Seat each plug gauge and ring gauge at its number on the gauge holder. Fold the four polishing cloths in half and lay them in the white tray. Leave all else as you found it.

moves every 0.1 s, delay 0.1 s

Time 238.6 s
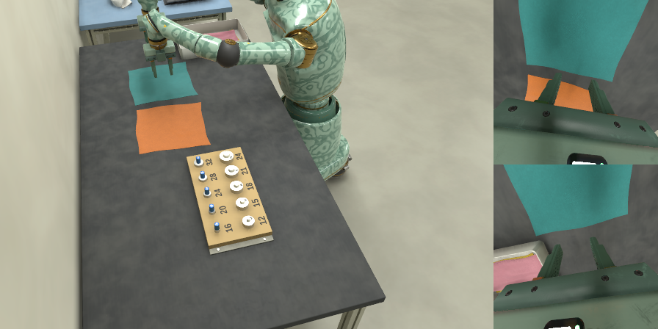C546 R403747657500600500404500472051e458703703 L418746603500600500596500529050e483704574

hold
hold
hold
hold
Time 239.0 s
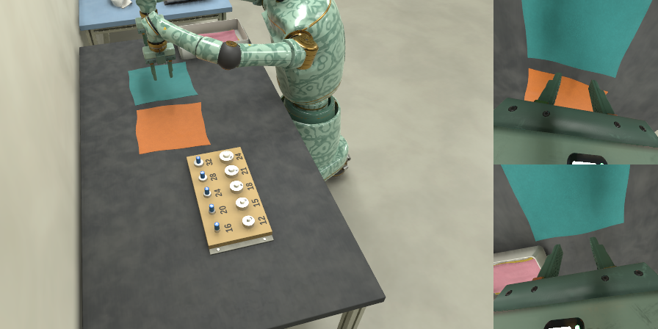C546 R402747654500600500404500471051e457703701 L418746600500600500595500530050e483704572

hold
R501501500 L501501500
R501504500 L501504501
R500510500 L500510500
R500514501 L500514500
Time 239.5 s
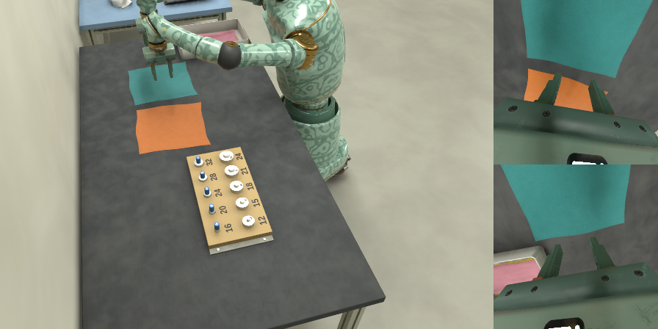C546 R402748654500600500404500471051e456703701 L418746601500600500595500530050e483704571

R500518501 L500518500
R500520501 L500520501
R500522500 L500522501
R499522501 L500521501
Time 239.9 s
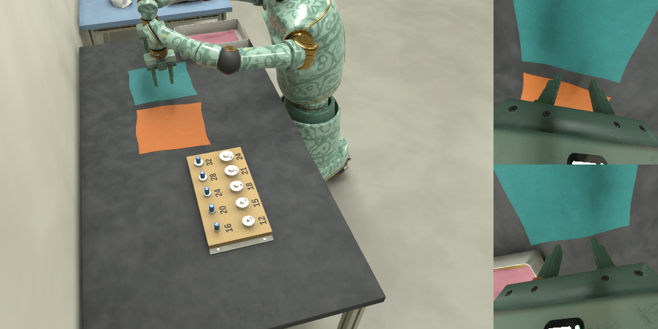C546 R402756654500600500404500471051e455707704 L418754601500600500595500530050e483708570

R500522501 L501521501
R500521501 L501521501
R500519500 L500519501
R500516500 L500516500
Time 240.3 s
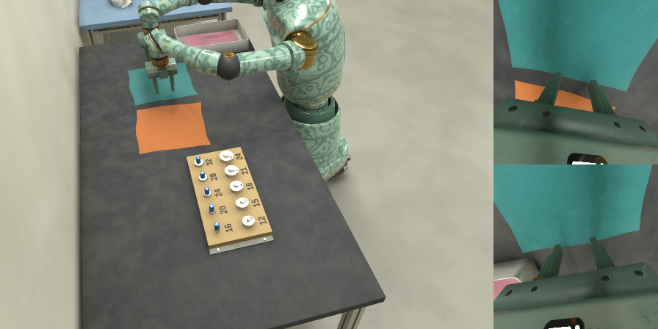C546 R402765655500600500404500471051e453712706 L417763601500600500595500530050e483714569

R500511500 L500511501
R500507500 L501507500
hold
R501500501 L501500500
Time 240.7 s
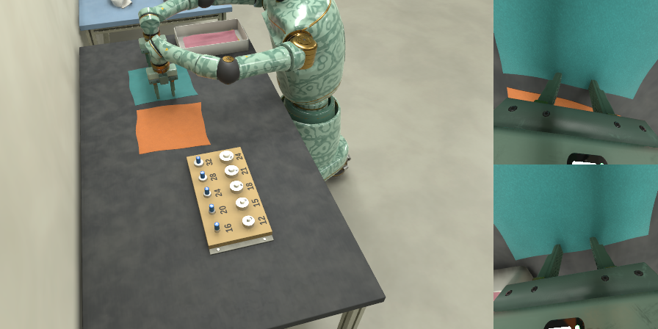C546 R401771654500600500404500471051e453715706 L417769601500600500595500530050e482717569

hold
hold
hold
R501501500 L501500500
R501502500 L501502500
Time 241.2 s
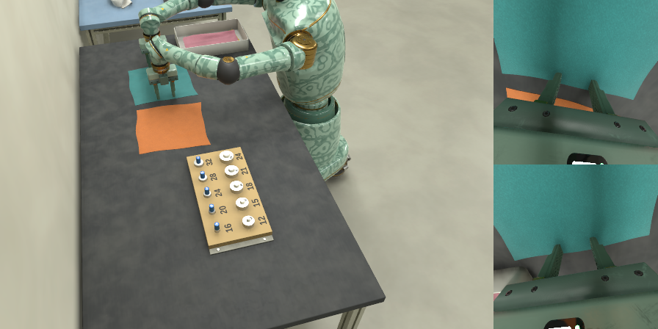C546 R401771655500600500404500470051e453715706 L417769601500600500595500530050e482717569

R501503500 L500503500
R500502500 L500502500
R500503500 L501502500
L500503500
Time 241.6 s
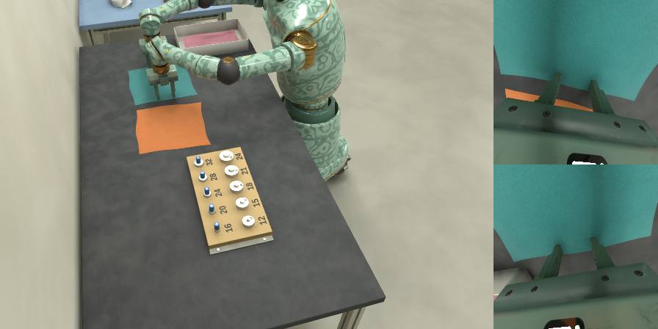C546 R401772655500600500404500470051e453716706 L417770601500600500595500530050e482718569

hold
hold
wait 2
R501503500500500499500
L500502500
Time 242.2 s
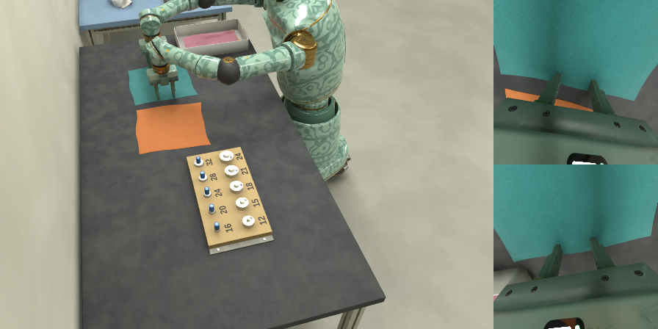C546 R401772655500600500404500470051e453716706 L417770601499600500595501530050e482718569

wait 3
R501502500
hold
hold
R501503500501500499497 L500502500500500500497
R501503500501500499496
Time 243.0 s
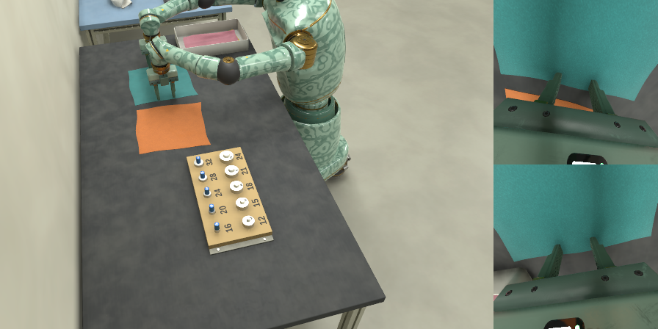C546 R401772655500600500404500470051e453716706 L417770601499600500595501530050e482718569

hold
R501503500500500500497 L501503500500500500497
hold
R501503500500500499497 L501503500500500500497
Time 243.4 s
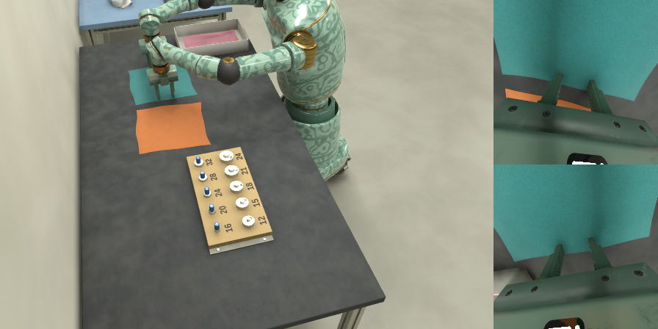C546 R401772655500600500404500471045e453716705 L417770601499600500595501530044e482718569

hold
R501503500500500499497 L500502500500500499497
hold
R501503500500500500497 L500503500500500500497
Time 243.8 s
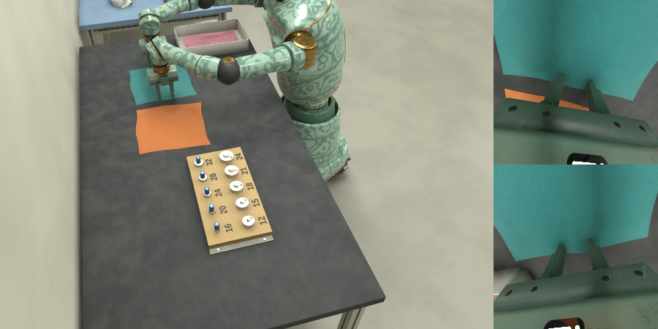C546 R401772655501600500404501471040e453716705 L417770601500600500595500530039e482718569

hold
R501503500500500499497 L501503500500500500497
hold
R501503500500500499497 L500503500500500500497
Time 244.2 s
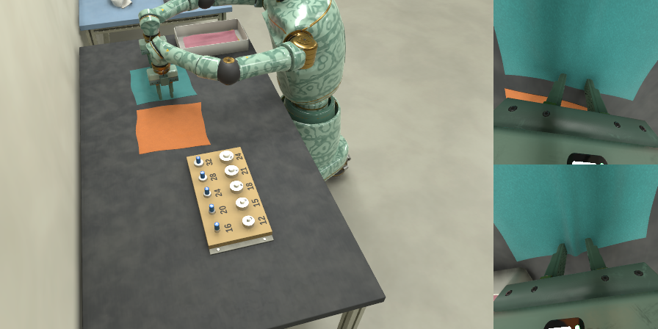C546 R401772655501600500404501471035e453716705 L417770601499600500595501530034e482718569

hold
R501503500500500500497 L500502500500500499497
hold
R501503500501500499497 L500503500499500500497
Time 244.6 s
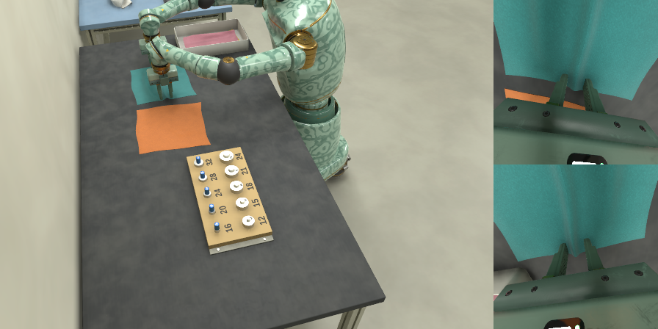C546 R401772655500600500404500471030e453716705 L417770601500600500595500530029e482718569

hold
R501503500500500500497 L501503500500501500497
hold
R501503500500500499497 L500502500500500500497
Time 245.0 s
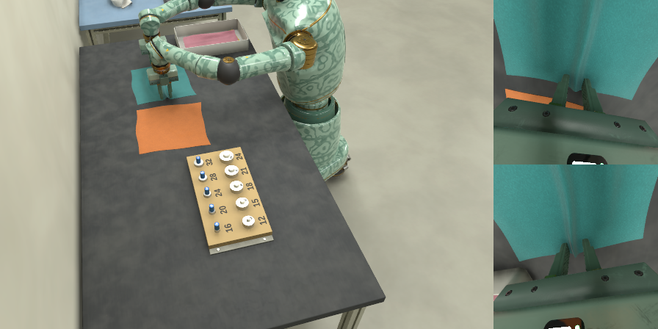C546 R401772655500600500404500471025e453716705 L417770601499600500596501530024e482718569

hold
R500503500500500500497 L500503500500500500497
R501504500500500500500
R501503500500500500497 L500503500500500500497
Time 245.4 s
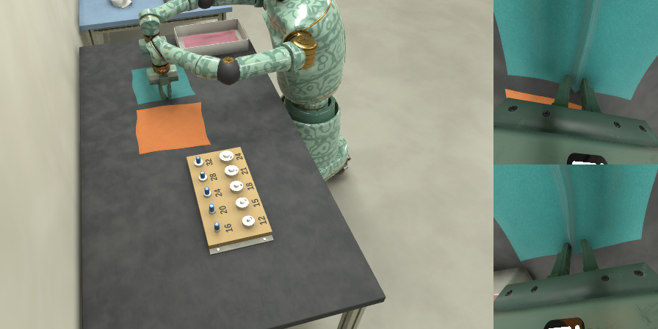C546 R401772655500600500404500471020e453716705 L417770601499600500595501530019e482718569

hold
R500503500500500499497 L500503500500500500497
hold
R500504500500500500497 L500503499500500499497
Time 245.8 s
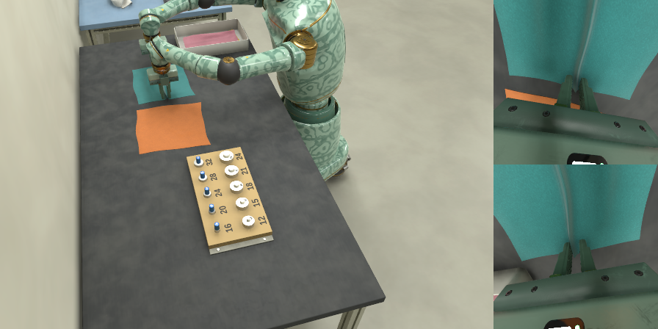C546 R402772655501600500404501471015e453716705 L417770601499600500595501530014e482718569

hold
R500503500500500499497 L500503500500500500497
hold
R501503500501500500497 L500503500500500500497
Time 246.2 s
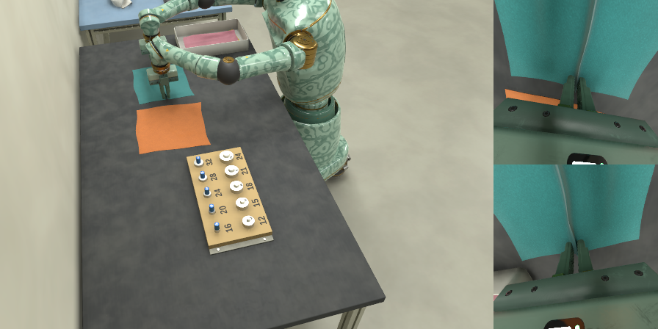C546 R401772655501600500404501471009e453716705 L417770601499600500595501530007e482718569

hold
R500504500
hold
R500503500
hold
hold
hold
R500504500
hold
R500503500
hold
hold
R500504500
hold
hold
R500503500
hold
hold
R500504500
hold
R500503500
hold
hold
R500504500
hold
R500503500
hold
R500504500
hold
R500503500
hold
hold
R500504500
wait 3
R500503500 L500502500
R500501500 L500500500
R500497500 L500496500
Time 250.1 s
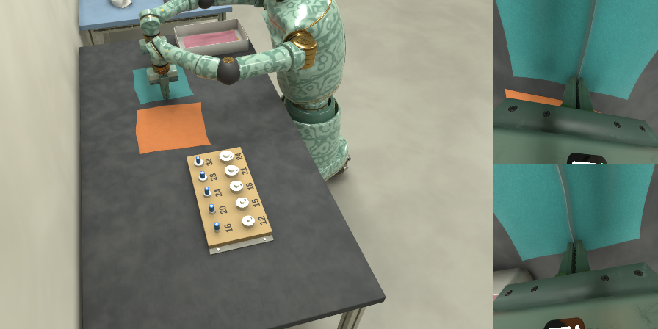C546 R402772655500600501404501471004e453716705 L417770601499600500595501530002e482718569

R500490500 L500489500
R501481499499499500495 L501481500
R501473499 L501473501
R501469500 L500469501
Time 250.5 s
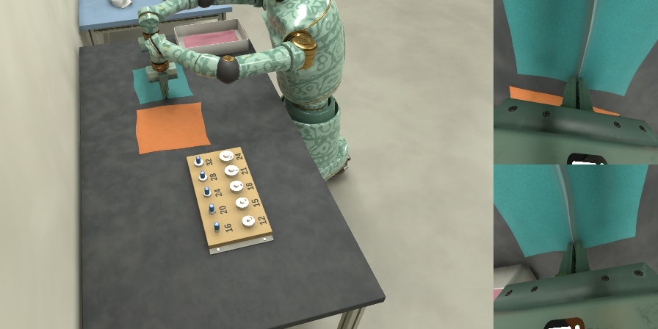C546 R401768654501600500404501470003e453714705 L417766601499600500595500530002e482716569

R501467500 L500467501
R503467500 L501466501
R509470501500503500500 L503470501500503500500
R515474503500506500500 L503474500500507500500
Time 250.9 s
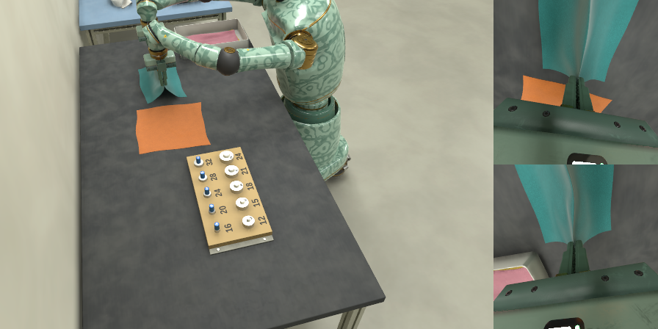C546 R402755654501600500405501470003e455707703 L417753601499600500595501530002e482708571

R520478505500510500500 L502479500500510500500
R524481505500513499500 L501482500500512499500
R528484505500514499500 L501484501500514500500
R529485505500514499500 L502485502500514500500
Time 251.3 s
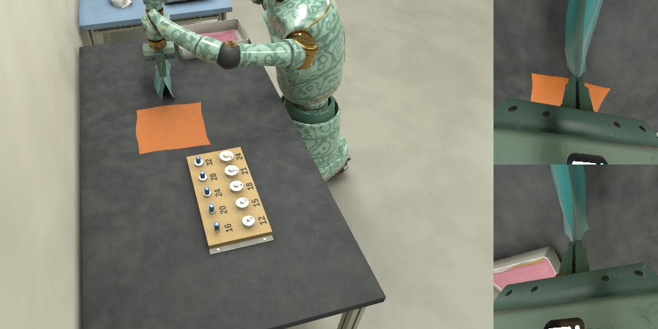C546 R409745656500600500401500483003e455700711 L418743601500600500599500517002e483704573

R529485505500514499500 L503485502500513500500
R530485504500514499500 L504485503500514500500
R530486503500514499500 L504485504500514500500
R530486502500514500500 L504486504500514500500
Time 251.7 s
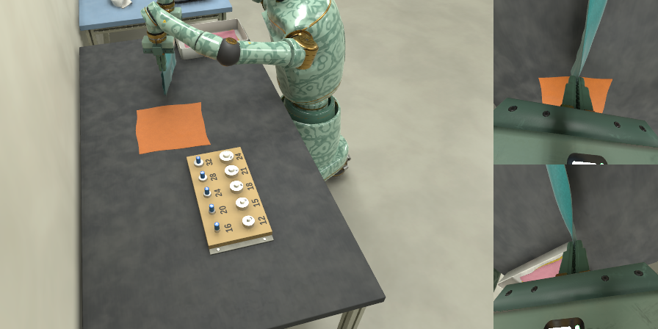C546 R421739657500600500400500503003e455695721 L419737602500600500600500497002e483702574

R530487501500514500500 L504487505500514500500
R530489501501513499500e501498508 L505489506500514500500
R529491500501513499500 L503491506500513500500
R528493499500514499500 L502493506500513500500
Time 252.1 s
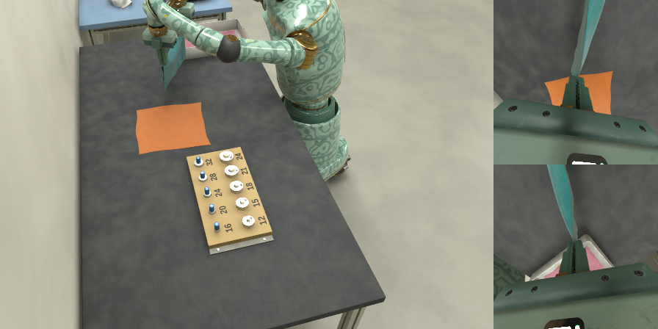C546 R433734658500600500403500523003e456693725 L420732604500600500597500477002e483700575

R527494499500514500500 L503494507500514500500
R527494499500514500500 L504494508500514500500
R528494498500514499500 L504495508500514500500
R527495497500514499500 L504495509500514500500
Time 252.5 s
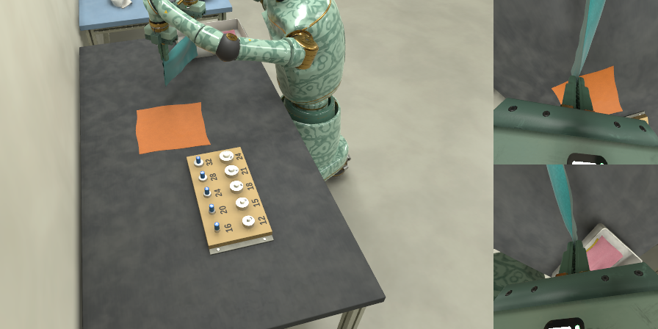C546 R445731657500600500409500542003e456693727 L421729607500600500591500458002e482699577

R527496496500514499500 L505496510500514500500
R527496496500514500500 L506495510500513500500
R527495495500514500500 L506495511500513500500
R527495495500514500500 L506495512500514500500
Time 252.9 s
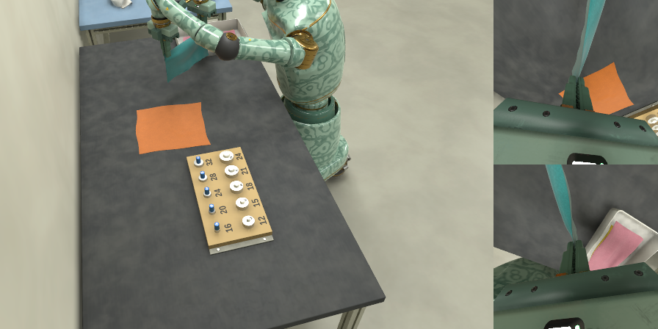C546 R456729655500600500420500559003e456693726 L423728611500600500580500441002e482699578

R526496494500514499500 L507495512500514500500e501496502
R525496494500514499500 L507495512501514500500e502494501
R525495493500513499500 L507495512501513500500e500494503
R523495494500513500500 L507496512500513500500
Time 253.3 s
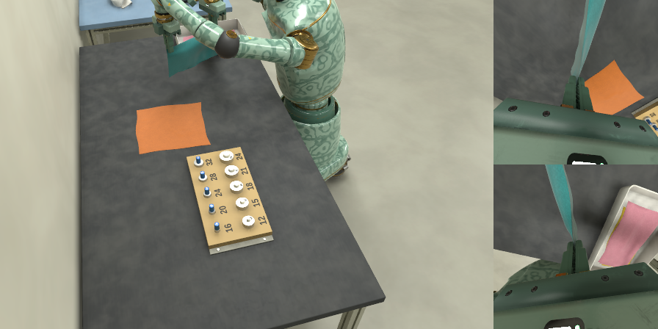C546 R466728653501600499433501574003e456693722 L426726616500600500567500426002e482697579

R520496495500511500500 L507496511500511500500
R516497495500509500500 L506497509500509500500
R511498496500506499500 L504498506500506500500
R506498498500504499500e500502494 L503498504500504500500
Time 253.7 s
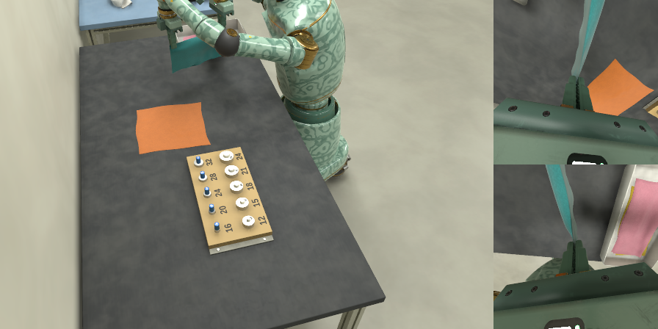C546 R475726650500600499446501584003e457692717 L428724620500600500554500416002e482696580

R503499500e499503496 Le502496500
hold
hold
hold
